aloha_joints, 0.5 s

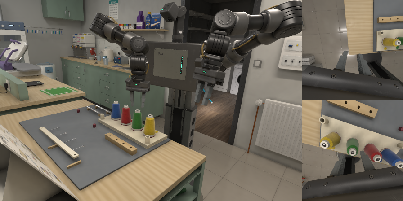R joints 114 3 -107 115 -65 15 3, 414 -23 164, 0 0 -100, 32 -95 0, 44. L joints 136 48 -122 123 -68 18 -46, 472 310 266, 19 -10 -98, -48 -88 0, 30. Torso joints 778. Base. Camera 1160 506 476, -82 -49 -30, -53 85 4
[2.373, 0.845, -2.124, 2.149, -1.195, 0.322, -0.797, 0.27, 1.997, 0.046, -1.871, 2.001, -1.143, 0.269, 0.055, 0.40, 0.778, 0.000, 0.000, 0.000]

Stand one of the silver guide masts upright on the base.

[2.373, 0.845, -2.123, 2.150, -1.195, 0.322, -0.796, 0.27, 2.000, 0.047, -1.867, 2.003, -1.146, 0.275, 0.057, 0.40, 0.778, 0.000, 0.000, 0.000]
